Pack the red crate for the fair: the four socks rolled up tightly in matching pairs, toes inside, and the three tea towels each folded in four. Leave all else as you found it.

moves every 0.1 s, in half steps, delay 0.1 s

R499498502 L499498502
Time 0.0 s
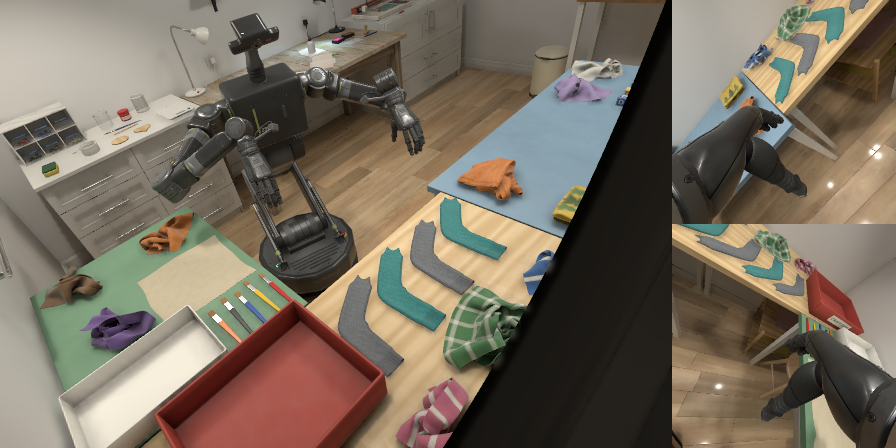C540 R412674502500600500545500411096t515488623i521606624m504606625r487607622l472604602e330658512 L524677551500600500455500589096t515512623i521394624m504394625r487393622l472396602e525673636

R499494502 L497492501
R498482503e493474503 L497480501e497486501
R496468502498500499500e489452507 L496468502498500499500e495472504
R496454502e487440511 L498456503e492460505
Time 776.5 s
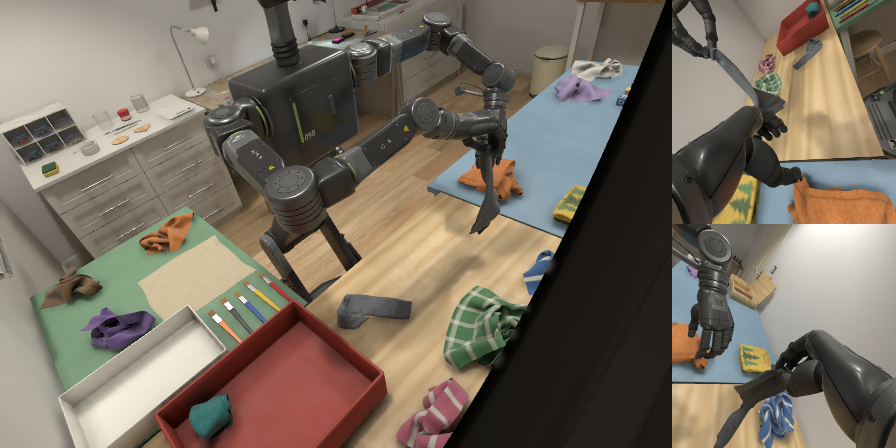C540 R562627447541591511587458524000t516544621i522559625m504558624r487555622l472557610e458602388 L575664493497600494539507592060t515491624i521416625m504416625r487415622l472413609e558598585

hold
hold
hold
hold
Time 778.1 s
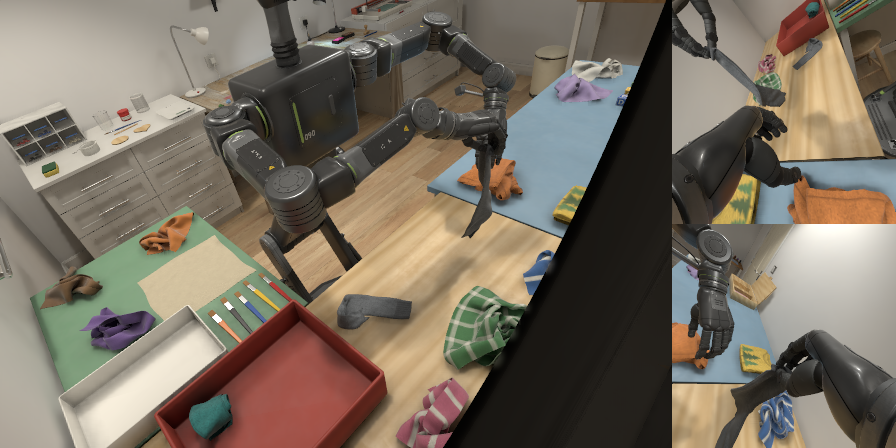C540 R562627447541591511587458524000t516544621i522559625m504558624r487555622l472557610e458602388 L575664493497600494539507592060t515491624i521416625m504416625r487415622l472413609e558598585

hold
hold
hold
hold
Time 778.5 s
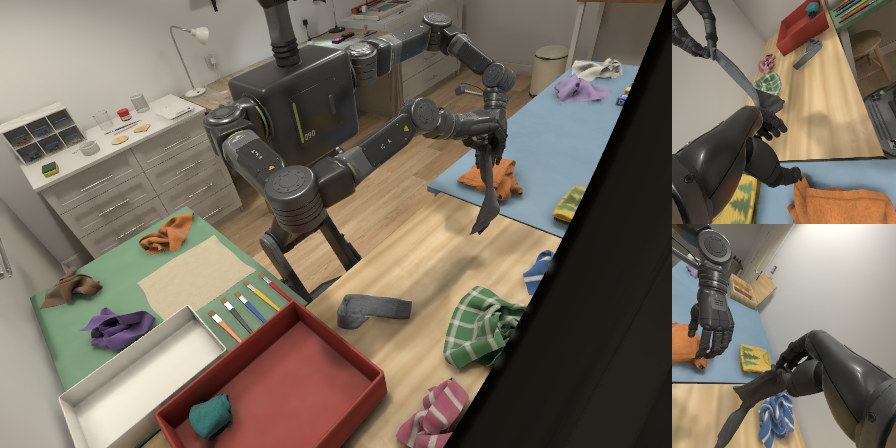C540 R562627447541591511587458524000t516544621i522559625m504558624r487555622l472557610e458602388 L575664493497600494539507592060t515491624i521416625m504416625r487415622l472413609e558598585

hold
hold
hold
hold
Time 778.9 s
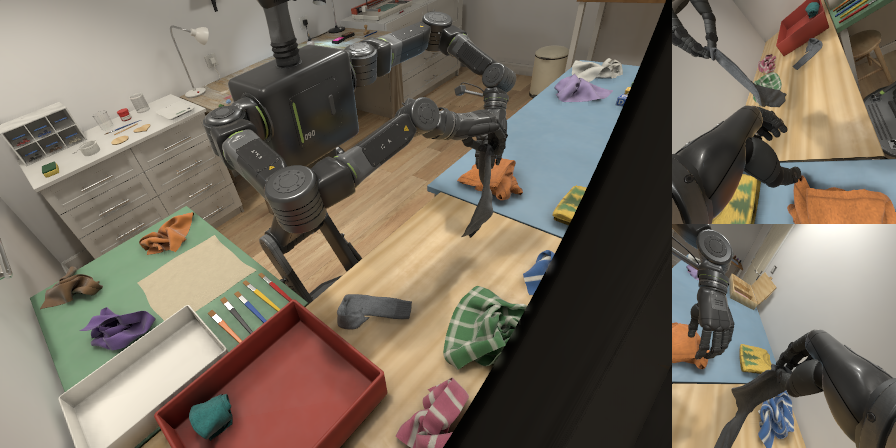C540 R562627447541591511587458524000t516544621i522559625m504558624r487555622l472557610e458602388 L575664493497600494539507592060t515491624i521416625m504416625r487415622l472413609e558598585

hold
hold
hold
hold
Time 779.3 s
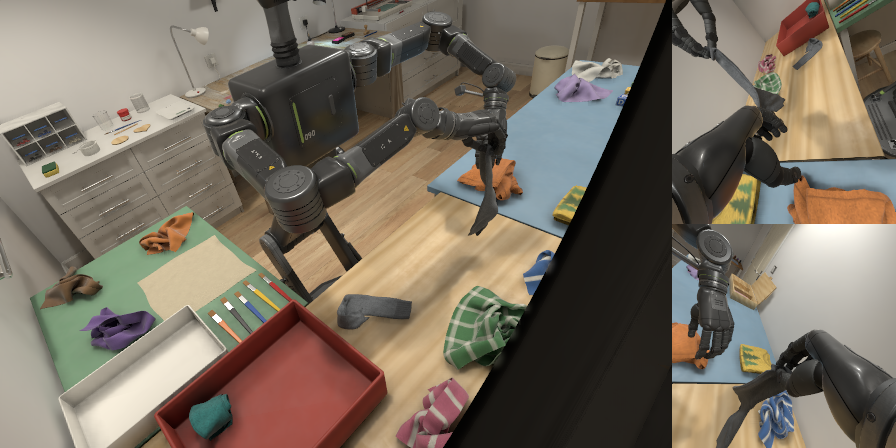C540 R562627447541591511587458524000t516544621i522559625m504558624r487555622l472557610e458602388 L575664493497600494539507592060t515491624i521416625m504416625r487415622l472413609e558598585

hold
hold
hold
hold
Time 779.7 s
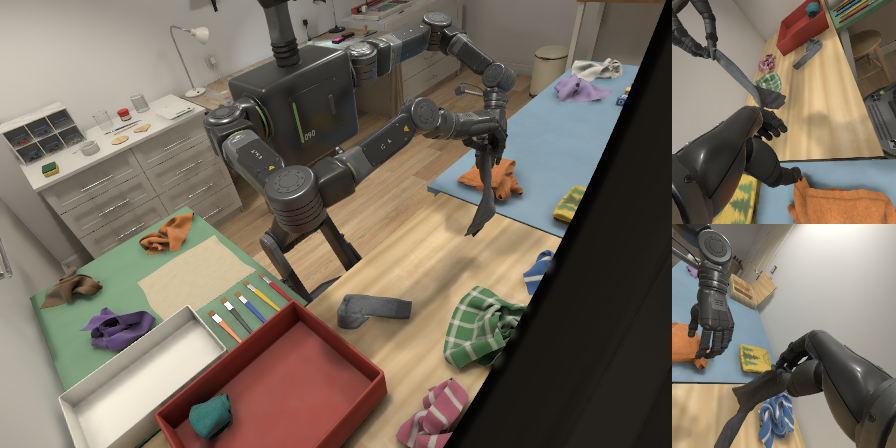C540 R562627447541591511587458524000t516544621i522559625m504558624r487555622l472557610e458602388 L575664493497600494539507592060t515491624i521416625m504416625r487415622l472413609e558598585

hold
R516502496
R537508492
R555516491
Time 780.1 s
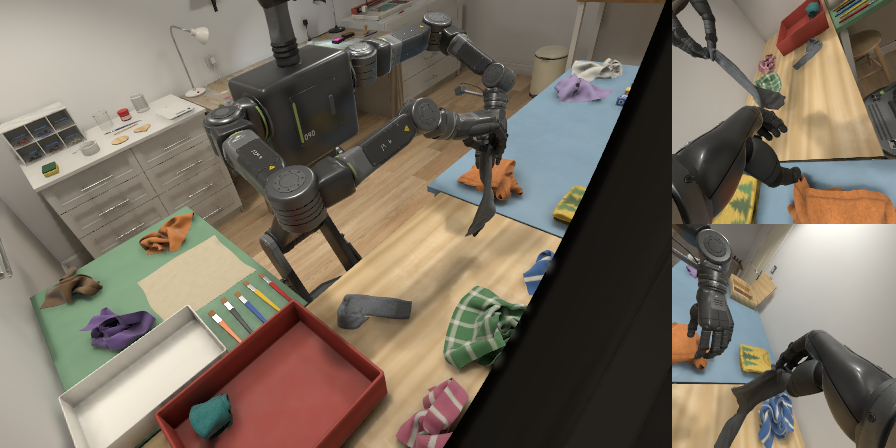C540 R563627446541591511587458524000t516544621i522559625m504557624r487555622l472557610e459602388 L575664493497600494539507592060t515491624i521416625m504416625r487415622l472413609e558598585

R562522490
R558526493
R549526497
R534528502
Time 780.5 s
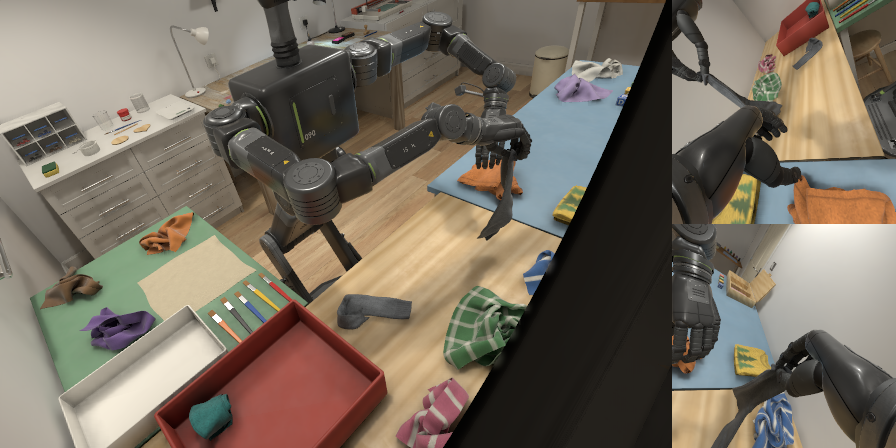C540 R576632445540591511588458524000t516544621i522559625m504557624r487555622l472557610e466604394 L575664493497600494539507592060t515491624i521416625m504416625r487415622l472413609e558598585

R521528503
R505528508500500500500
R489530514501500503500
R470532526499500506500
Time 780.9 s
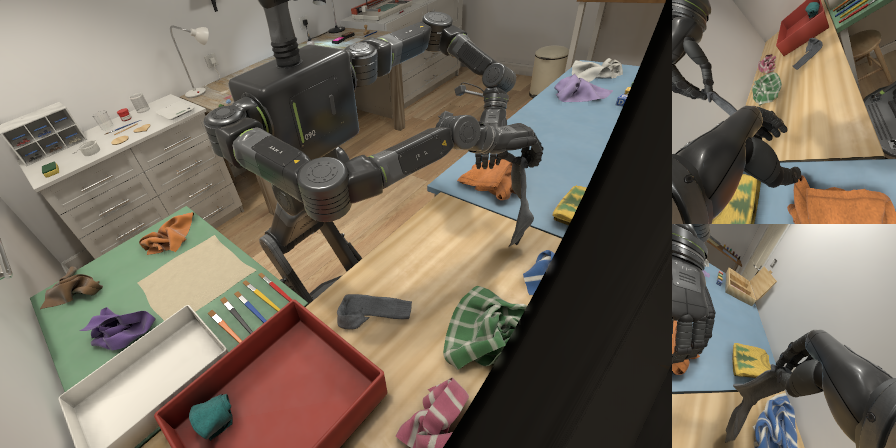C540 R582639445540591511588458524000t516544621i522559625m504557624r487555622l472557610e470607398 L575664493497600494539507592060t515491624i521416625m504416625r487415622l472413609e558598585

R456532534496500507500e493514496
R451530536498498508500e491512495
R450530533498496511500e495510497
R449526530497496512500e495508497
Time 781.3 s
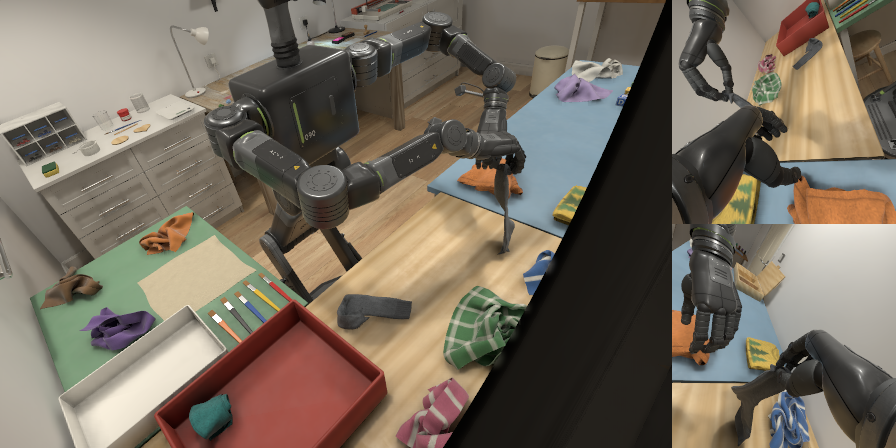C540 R574646452535593510590463525000t516544621i522559625m504557624r487555622l472557610e469611397 L575664493497600494539507592060t515491624i521416625m504416625r487415622l472413609e558598585

R447528526496494511500e492504493
R449528518496494511500
R453530509497492512500
R460530501496490514500
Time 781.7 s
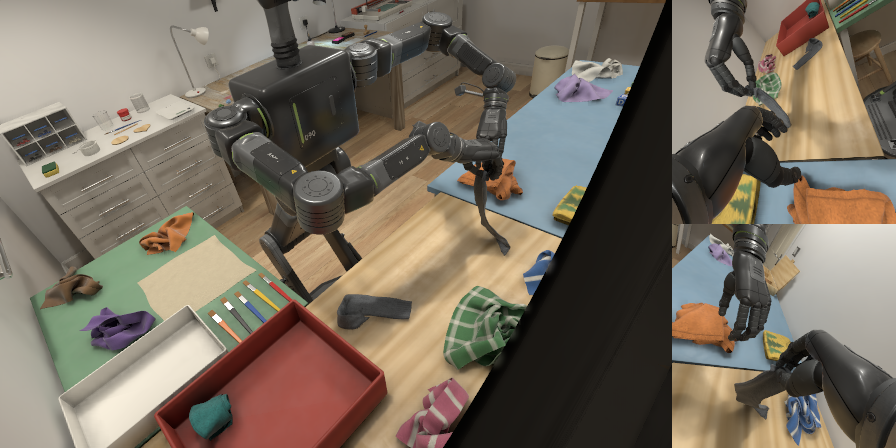C540 R563653457527596508591471529000t516544621i522559625m504557624r487555622l472557610e466612396 L575664493497600494539507592060t515491624i521416625m504416625r487415622l472413609e558598585

R464534490494488513500
R465536484494488513500
R463538480494486513500
R461536476493486512500
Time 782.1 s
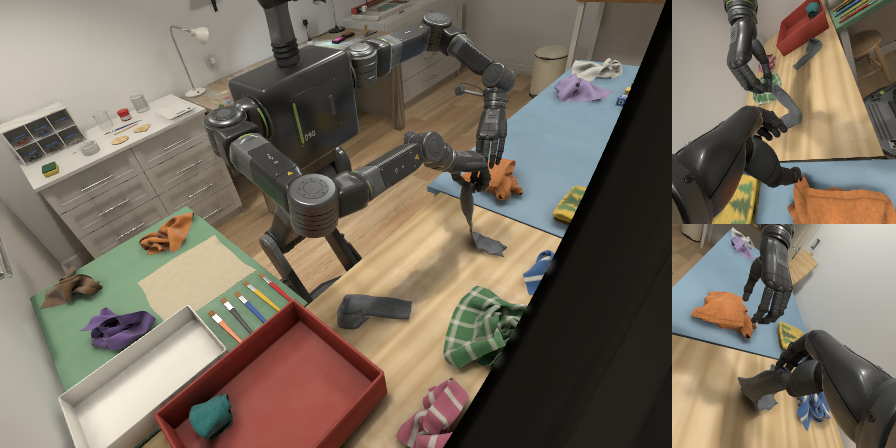C540 R555661456517598507591481537000t516544621i522559625m504557624r487555622l472557610e463612393 L575664493497600493539507592060t515491624i521416625m504416625r487415622l472413609e558598585

R459538475493486512500
R458540473494486513500
R459540471494486513500
R463538468494486513500
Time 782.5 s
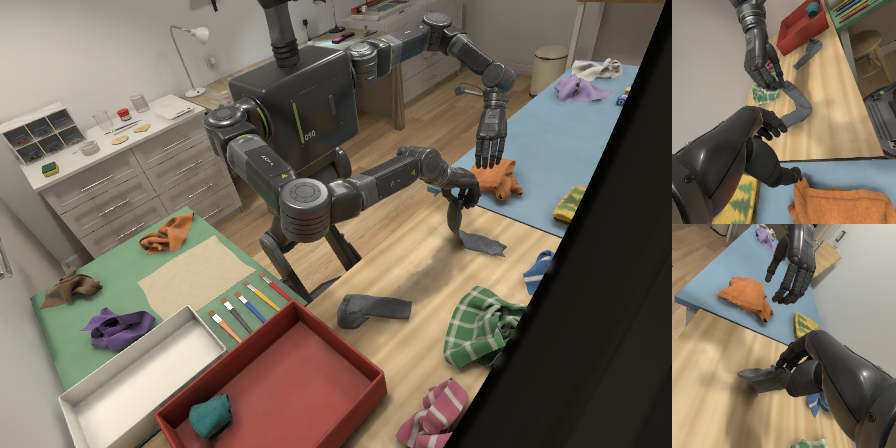C540 R546669451508600503588492547000t516544621i522559625m504557624r487555622l472557610e459611390 L575664493497600493539507592060t515491624i521416625m504416625r487415622l472413609e558598585

R463538468494488513500e488498493
R463536468493490512500e490498494
R464534467490492513500e492494493
R466534468489492514500e493502496
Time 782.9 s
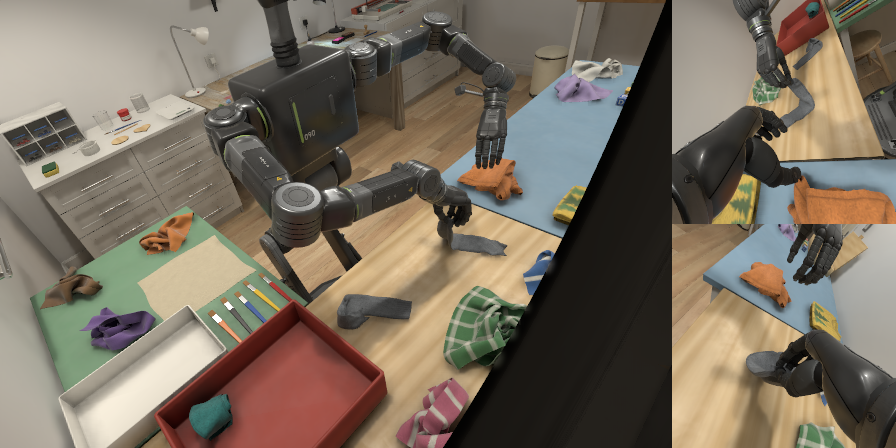C540 R539678444499600499583502555000t516544621i522559625m504557624r487555622l472557610e456611388 L575664493497600493539507592060t515491624i521416625m504416625r487415622l472413609e558598585

R466532468489492514500e493502496
R465532469490492513500e493500496
R462534466490492513500
R464532467490494513500
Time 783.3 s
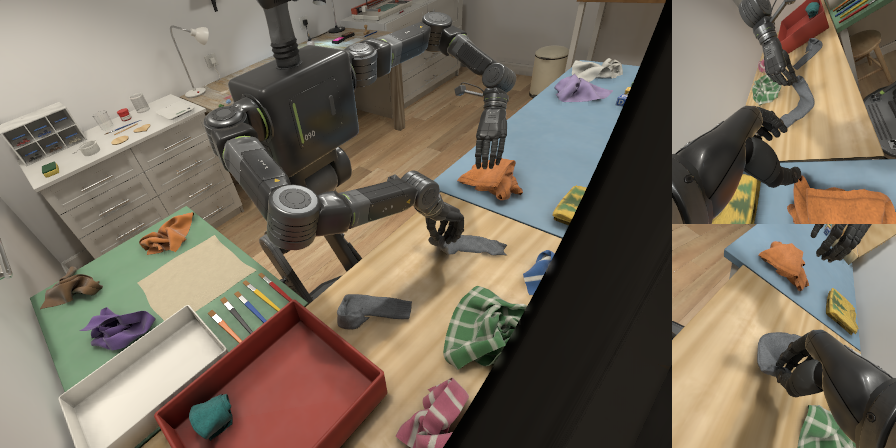C540 R531685437489599491579514559000t516544621i522559625m504557624r487555622l472557610e454612387 L575665493497600494539507592060t515491624i521416625m504416625r487415622l472413609e558598585

R464532467489494514500
R465532465489492514500
R463530464490492513500
R466528468491494511500
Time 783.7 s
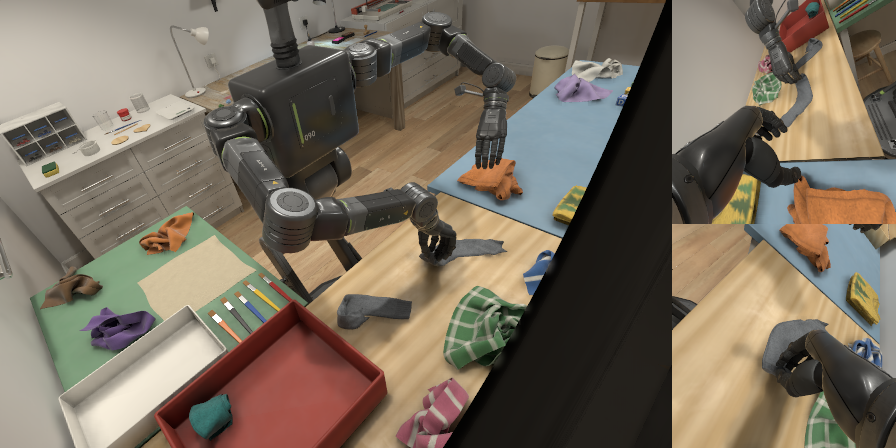C540 R523692429480596482574527562000t516544621i522559625m504557624r487555622l472557610e452613386 L575664493497600493539507592060t515491624i521416625m504416625r487415622l472413609e558598585

R469524470491494511500
R477518477493494508500
R483512482494496506500
R492506490
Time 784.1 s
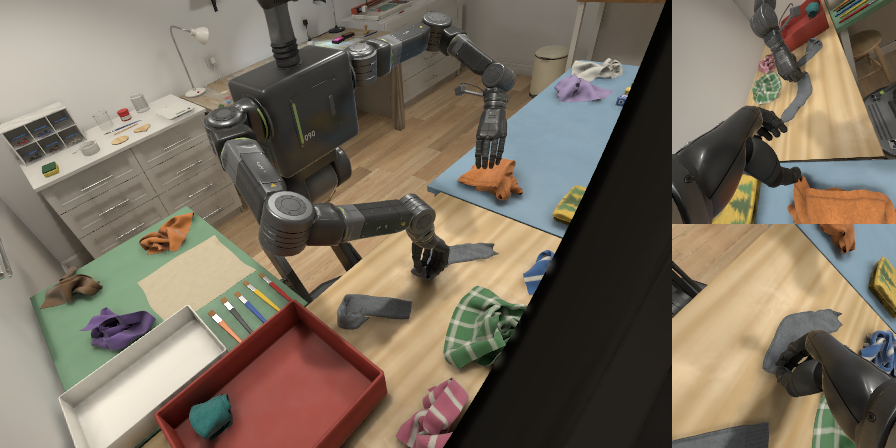C540 R517698422474593476569536563000t516544621i522559625m504557624r487555622l472557610e451614385 L575664493497600494539507592060t515491624i521416625m504416625r487415622l472413609e558598585

hold
R497498501
hold
hold
R495500497504500498500
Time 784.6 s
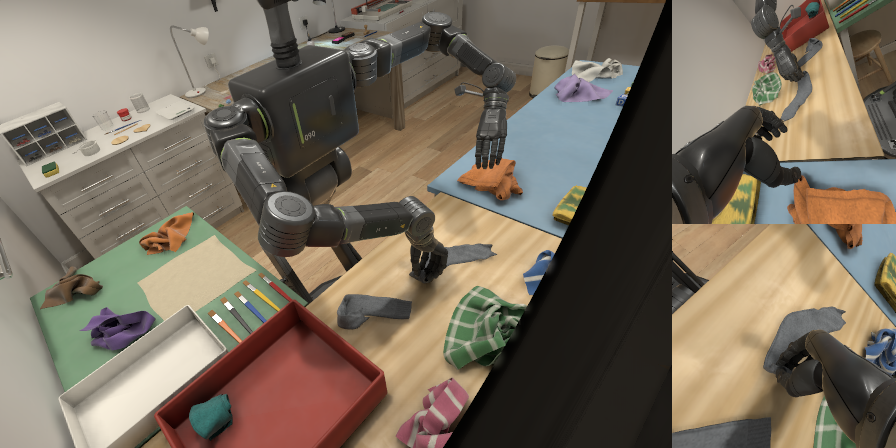C540 R516699421473593474568538563000t516544621i522559625m504557624r487555622l472557610e451614385 L575664493497600494539507592060t515491624i521416625m504416625r487415622l472413609e558598585

R494502494506500494500t500506498i499493498e485500493
R492500493507500492500t500502499i499495498m500499500r500501500l500501500
R491498495507500492500t499494502i499500500m500503501r500505500l500505500
R491498495507500492500t499486502i500505500m500507501r500509500l499509500
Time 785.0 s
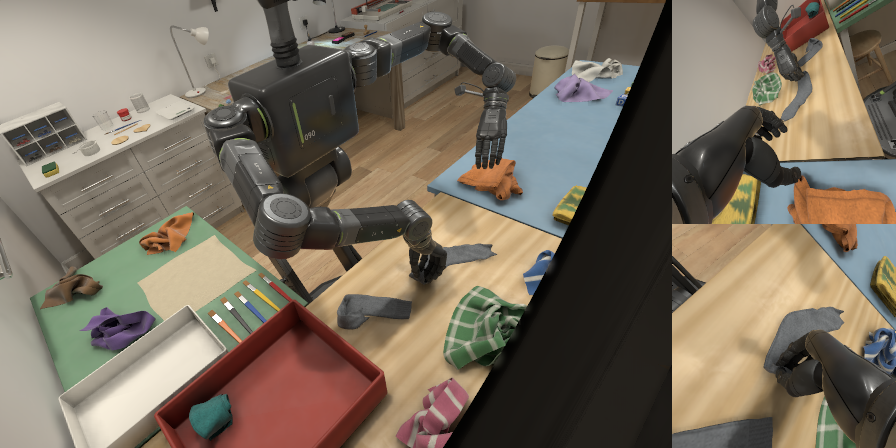C540 R516699420476594477569533564000t516544621i521558625m504557624r487555622l472557610e448614384 L575664493497600493539507592060t515491624i521416625m504416625r487415622l472413609e558598585

R492498493507500492500t499488503i500504501m500505501r500506500l500506500
R492498493506500494500t500487502i500509501m500508501r500509500l501508500
R491498495506500494500t500495501i500503500m500502500r500503500l501503500
R491498495507500492500t500493500i500507500m500507500r500507500l501508500
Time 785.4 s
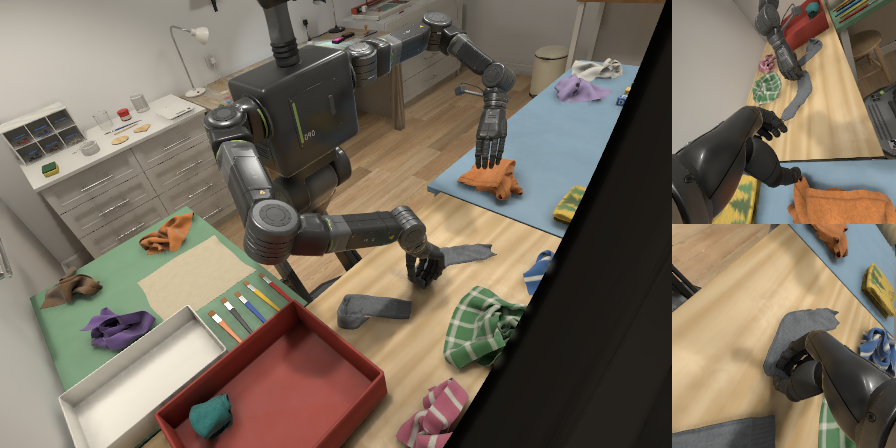C540 R514699419480596482570527566017t515531624i521563625m504564625r487563622l472565610e443615382 L575664493497600493539507592060t515491624i521416625m504416625r487415622l472413609e558598585

R490498494507500492500t500499500i500501500m500501500r500501500l500501500
R490498494507500492500t500494500i500506500m500506500r500506500l500506500
R492498493507500492500t500498500i500501500m500501500r500502500l500501499
R491500495506500494500t500493500i500507500m500507500r500507500l500507499
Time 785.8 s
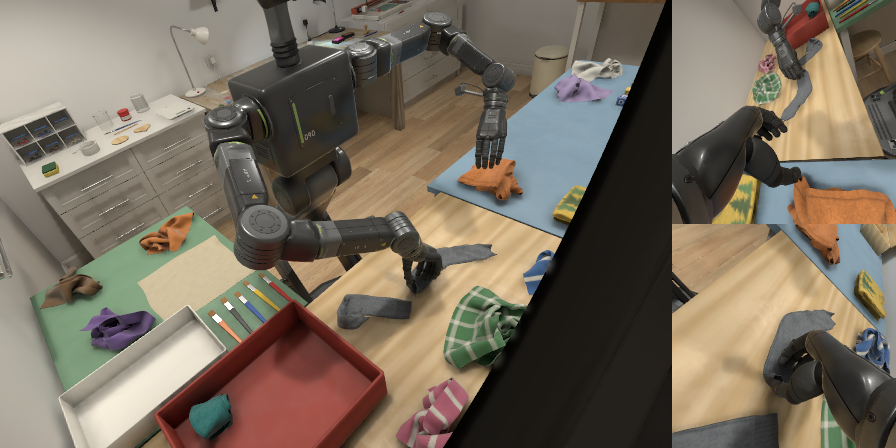C540 R513699418486598486572520567027t515526625i521568625m504568625r487569622l472570610e438616381 L575664493497600494539507592060t515491624i521416625m504416625r487415622l472413609e558598585

R492498493506502494500t500498500i500501500m500501500r500501500l500502500
R492486493506506494500t500493500i500507500m500506500r500506500l500507500
R492474490503512495500i500505500m500505500r500505500l500505500
R492462486502520497500t500495500
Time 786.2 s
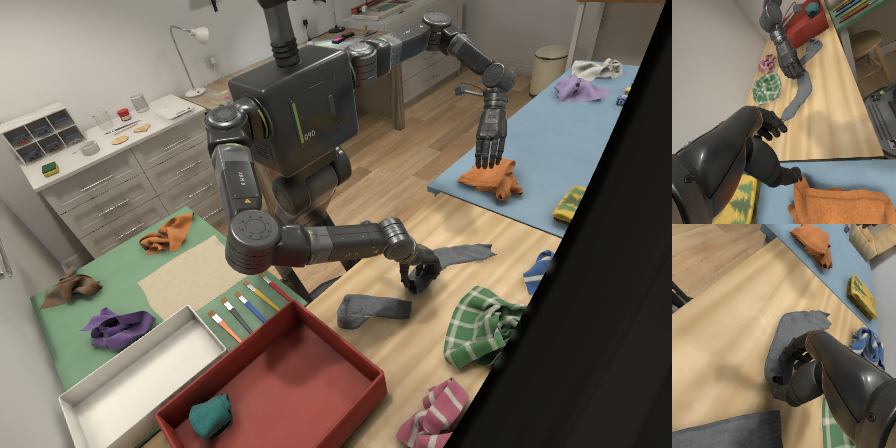C540 R512698417490599491574514566037t515521625i521573625m504573625r487573622l472576609e433617380 L575664493497600493539507592060t515491624i521416625m504416625r487415622l472413609e558598585

R490460482502526497500e471472487
R489470479502530497500e469476489
R487482478502532497500
R488488477501532498500
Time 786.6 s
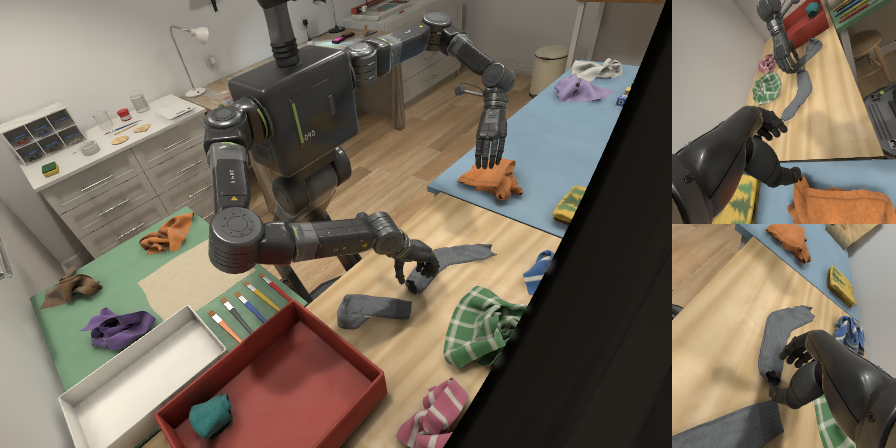C540 R510691414491599494585511552047t515516625i521577625m504578625r487578622l472580609e427613377 L575664493497600493539507592060t515491624i521416625m504416625r487415622l472413609e558598585

R488490477501532498500
R488490477501532498500
R488492477500534500500
R488494477500534500500
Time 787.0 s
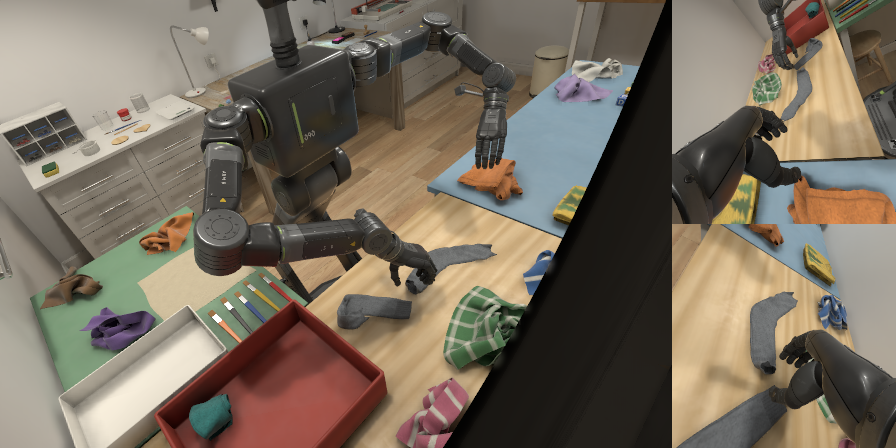C540 R508689409492600497595509531047t515516625i521578625m504578625r487578622l472580609e421612376 L575664493497600493539507592060t515491624i521416625m504416625r487415622l472413609e558598585

R490494478501534498500
R489494475499534497500
R488496477499532497500e481504500
R490496478500532500500
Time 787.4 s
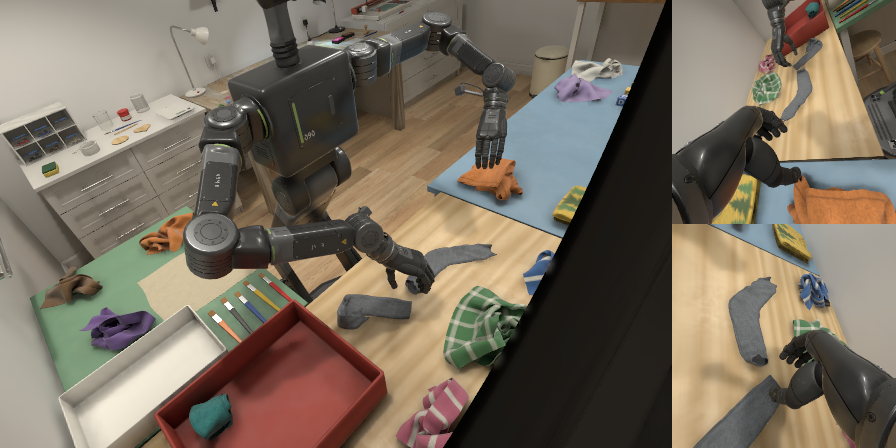C540 R506688404492600499599508506047t515516625i521578625m504578625r487578622l472580609e416614376 L575664493497600493539507592060t515491624i521416625m504416625r487415622l472413609e558598585

R491496476500532500500
R492498479501530498500
R491498480501528498500
R493498484498522499500
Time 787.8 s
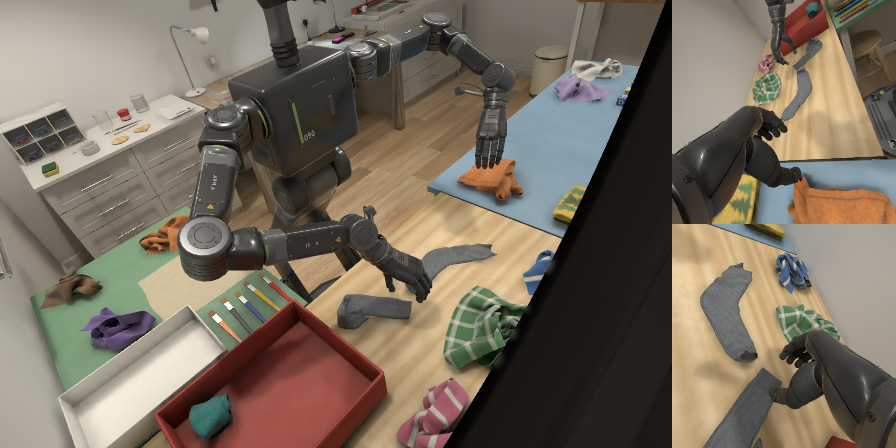C540 R505688400493600502598507483047t515516625i521578625m504578625r487578622l472580609e413615377 L575664493497600493539507592060t515491624i521416625m504416625r487415622l472413609e558598585

R496498488498516499500
hold
hold
R498500499
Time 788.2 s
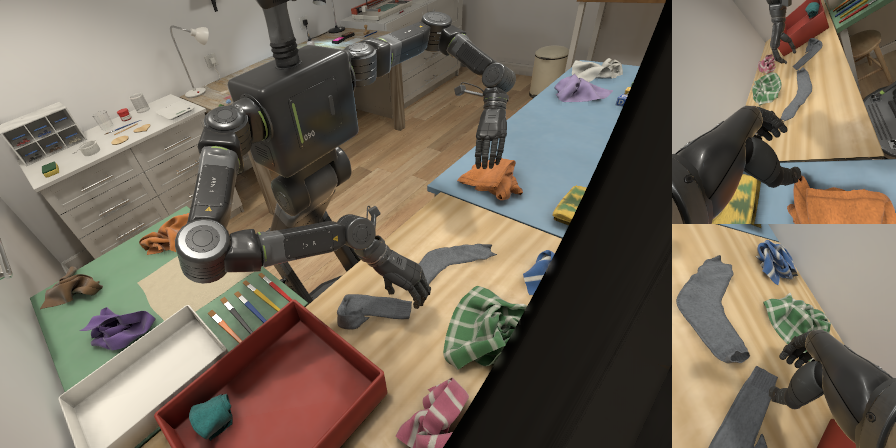C540 R504687397494600502595507471047t515516625i521578625m504578625r487578622l472580609e412617377 L575664493497600493539507592060t515491624i521416625m504416625r487415622l472413609e558598585

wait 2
R501510503
R504522505
R507534504499498497500
R506542501
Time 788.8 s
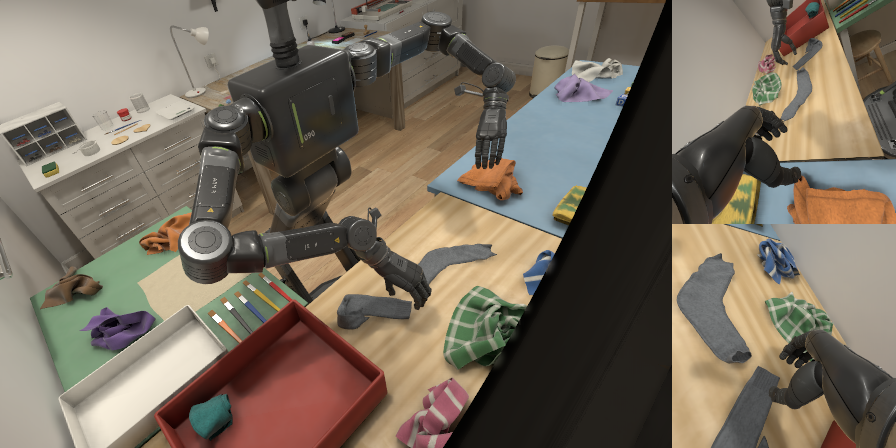C540 R505690398493600502596507471047t515516625i521578625m504578625r487578622l472580609e413618377 L575664493497600493539507592060t515491624i521416625m504416625r487415622l472413609e558598585

R503546502501498498500
R500544500502498501500e513516506
R498536499501500503500
R498524499t500503500i500497500m500497500r500497500l500497500
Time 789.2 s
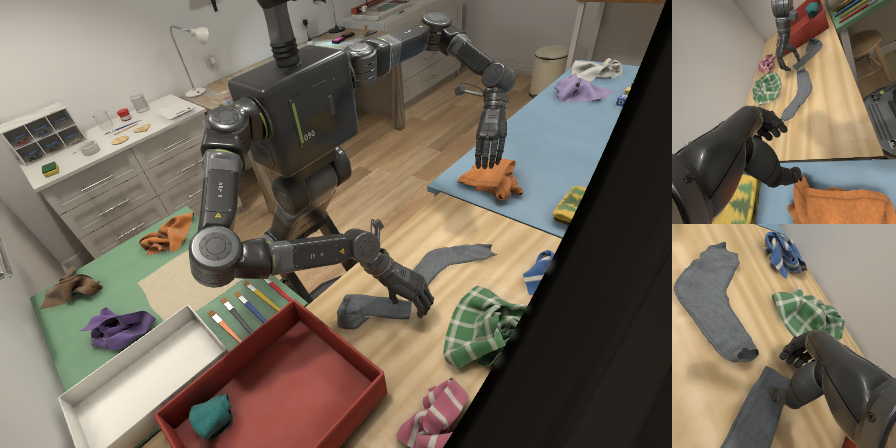C540 R506700398494600502596507473047t515516625i521578625m504578625r487578622l472580609e415623379 L575664493497600493539507592060t515491624i521416625m504416625r487415622l472413609e558598585

R495514501501500503500t500505500i500498500m500499500
R493506500t501510499i500496500m500498500r500495500l500495500
R490506501t501513498i500493499m500497499
R487506502501500503500t501510498i500493499r500495500l500495500
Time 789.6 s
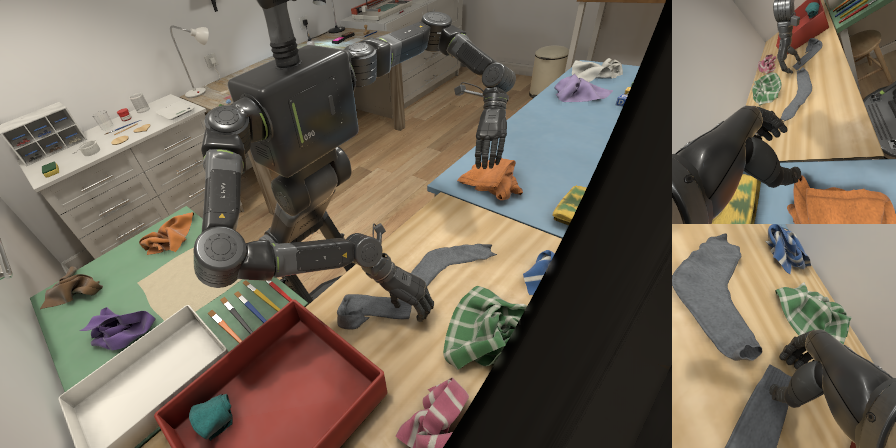C540 R506702398493600502596507473041t515521624i521577625m504576625r487575622l472577609e416624379 L575664493497600493539507592060t515491624i521416625m504416625r487415622l472413609e558598585

R487506502501500505500t500509498i500492499m500496499
R488506500t500504500m500497500r500496500l500496500
R490504501501500505500t500505499i500495500m500496500r500497500l500497500
R488504500t500501500r500497500l500497500
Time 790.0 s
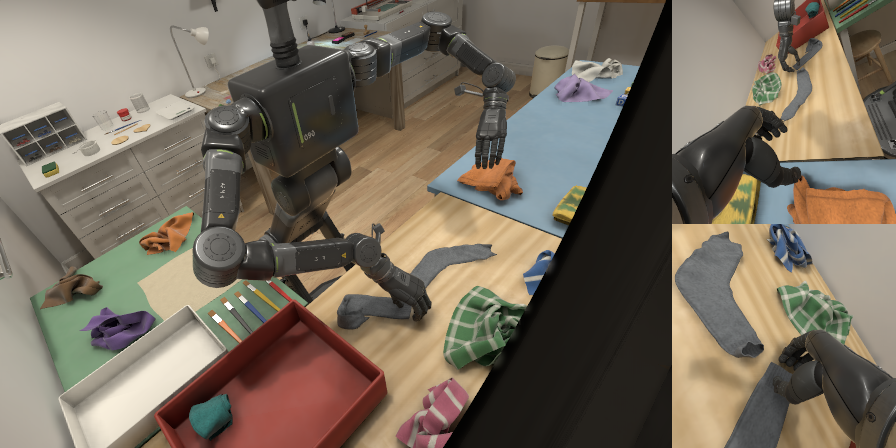C540 R505702399492600503596509473024t516532622i521570624m504572624r487570622l472572609e415624379 L575664493497600493539507592060t515491624i521416625m504416625r487415622l472413609e558598585

R490504501501500505500t500505499i500494500m500497500r500497500l500497500
R490504501t500501500i500496500r500497500l500497500
R490504501501500505500t500504499i500495499m500497500r500497500l500497500
R490502501t500501500i500498500r500497500l500497500
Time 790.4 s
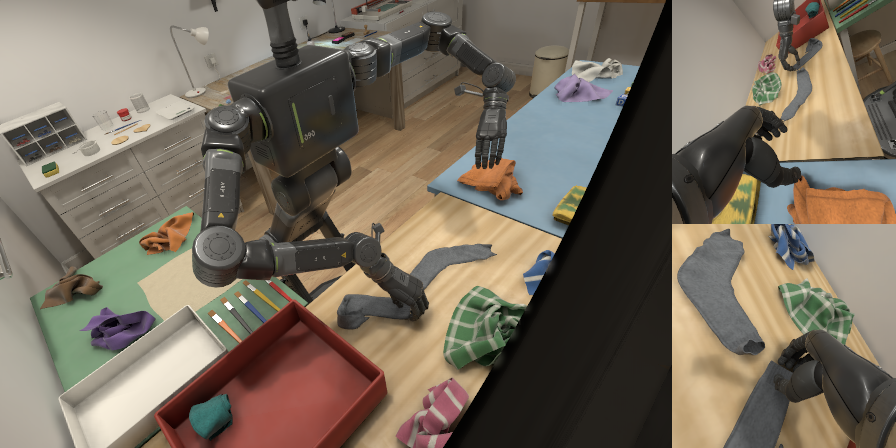C540 R504702399490599503596511473016t516536622i521565624m504568624r487566622l472568609e415623379 L575664493497600493539507592060t515491624i521416625m504416625r487415622l472413609e558598585

R490502501500500504500t500504499i500497499m500497499
R490500501501500505500t500505499i500497500m500498500r500498500l500498500
R487498502503500511500m500498500r500498500
R487496502503500514500i500497500m500498500l500498500
